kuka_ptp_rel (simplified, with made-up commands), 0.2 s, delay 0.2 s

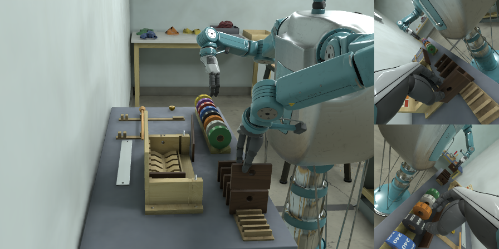R joints -8 65 18 120 105 -91 -65, 293 -343 174, 0 0 -100, -2 100 0, 40, tips 15 19 124, 24 74 125, 6 74 125. L joints 4 105 -24 127 129 -41 -83, 304 315 165, 13 0 -99, -2 100 0, 7, tips 15 -35 124, 25 -56 125, 6 -57 125. Torso joints 384. Base. Camera 531 1236 601, -8 -94 -34, -100 8 3

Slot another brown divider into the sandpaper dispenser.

R: PTP_REL {A1 0.17, A2 0.11, A3 -0.21, A4 -0.02, A5 0.03, A6 0.09, A7 0.07}
R: GRIP(40.4)
L: PTP_REL {A1 8.08, A2 -14.88, A3 1.61, A4 -1.32, A5 -12.32, A6 -14.23, A7 10.63}
L: GRIP(0.0)
